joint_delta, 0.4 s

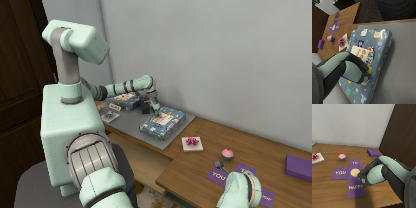R joints 13 65 -1 114 95 -65 55, 474 -303 160, 1 56 -83, 100 -1 0, 0, tips 10 33 104, 18 39 104, 3 41 105. L joints 28 56 -15 102 104 -105 -24, 460 339 73, 9 35 -93, -15 93 34, 11, tips 13 -27 104, 18 -49 104, 3 -51 105. Torso joints 237. Base. Camera 62 -640 750, 33 80 -50, 91 -41 -5

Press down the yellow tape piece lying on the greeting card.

R505499497498499499502501t501503499i500502500m500499500 L499492496490489504491505t500500500i500492503m500498500 B500500500
